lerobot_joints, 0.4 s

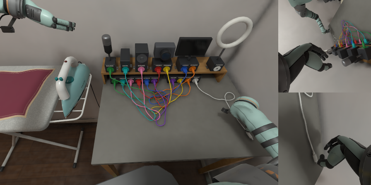R joints -21 45 16 108 49 -131 111, 173 -618 36, -48 -13 -87, 14 -99 7, 10, tips 14 23 91, 15 56 92, 5 37 62. L joints 84 32 -32 46 148 -100 -102, 637 46 380, 53 -66 -53, 78 63 0, 20, tips 13 -23 105, 18 -55 105, 4 -56 105. Torso joints 266. Base. Head -19 46. Camera 120 -28 606, 57 -22 -79, -32 -95 3
{"right_j1.pos": -20.6, "right_j2.pos": 45.5, "right_j3.pos": 16.4, "right_j4.pos": 108.4, "right_j5.pos": 49.1, "right_j6.pos": -131.0, "right_j7.pos": 111.2, "right_grip.pos": 13, "right_thumb_x.pos": 14.3, "right_thumb_y.pos": 23.2, "right_thumb_z.pos": 90.7, "right_index_x.pos": 14.9, "right_index_y.pos": 55.7, "right_index_z.pos": 91.6, "right_middle_x.pos": 5.5, "right_middle_y.pos": 36.6, "right_middle_z.pos": 62.3, "left_j1.pos": 84.1, "left_j2.pos": 31.8, "left_j3.pos": -32.3, "left_j4.pos": 45.8, "left_j5.pos": 147.5, "left_j6.pos": -100.2, "left_j7.pos": -101.6, "left_grip.pos": 25, "left_thumb_x.pos": 12.9, "left_thumb_y.pos": -23.0, "left_thumb_z.pos": 104.7, "left_index_x.pos": 17.7, "left_index_y.pos": -55.5, "left_index_z.pos": 105.3, "left_middle_x.pos": 3.6, "left_middle_y.pos": -55.8, "left_middle_z.pos": 105.4, "t1.pos": 266.2, "forward.pos": 0.0, "left.pos": 0.0, "turn_left.pos": 0.0, "pan.pos": -19.0, "tilt.pos": 46.5}

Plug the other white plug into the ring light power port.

{"right_j1.pos": -19.7, "right_j2.pos": 44.6, "right_j3.pos": 16.3, "right_j4.pos": 107.2, "right_j5.pos": 49.0, "right_j6.pos": -131.9, "right_j7.pos": 112.1, "right_grip.pos": 13, "right_thumb_x.pos": 14.5, "right_thumb_y.pos": 23.7, "right_thumb_z.pos": 91.1, "right_index_x.pos": 14.3, "right_index_y.pos": 56.1, "right_index_z.pos": 91.0, "right_middle_x.pos": 5.5, "right_middle_y.pos": 36.6, "right_middle_z.pos": 62.3, "left_j1.pos": 84.1, "left_j2.pos": 31.8, "left_j3.pos": -32.3, "left_j4.pos": 45.8, "left_j5.pos": 147.5, "left_j6.pos": -100.2, "left_j7.pos": -101.6, "left_grip.pos": 25, "left_thumb_x.pos": 12.8, "left_thumb_y.pos": -22.7, "left_thumb_z.pos": 104.8, "left_index_x.pos": 17.7, "left_index_y.pos": -55.5, "left_index_z.pos": 105.5, "left_middle_x.pos": 3.6, "left_middle_y.pos": -55.9, "left_middle_z.pos": 105.4, "t1.pos": 266.2, "forward.pos": 0.2, "left.pos": -0.1, "turn_left.pos": 0.0, "pan.pos": -19.0, "tilt.pos": 46.5}
